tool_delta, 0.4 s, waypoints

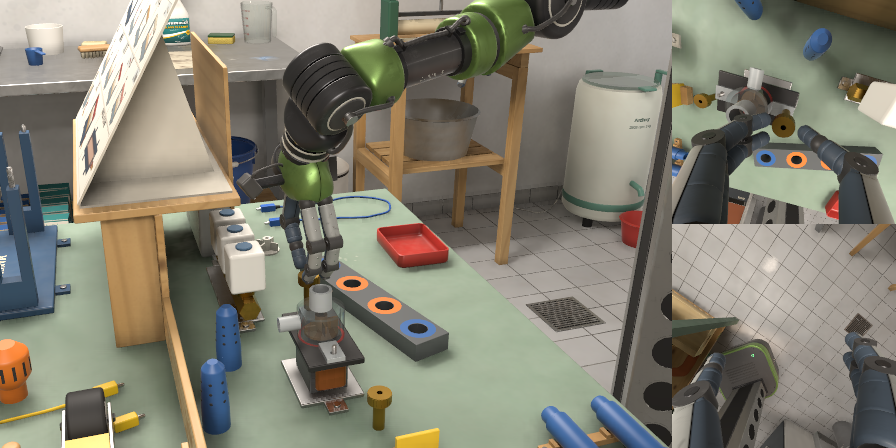R 333 377 1799, -13 99 11, 51 -3 86, 126, tips 0 -75 146, 12 74 147, -12 74 147. L -32 411 839, 4 100 -7, -46 8 88, 29, tips 0 24 145, 12 -23 146, -12 -23 146. Base. Camera 548, 0 39 92, 100 -1 0

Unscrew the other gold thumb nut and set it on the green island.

R500500500500500500500 L499501511500507588499t500500500i500500500m500500500 B500500500
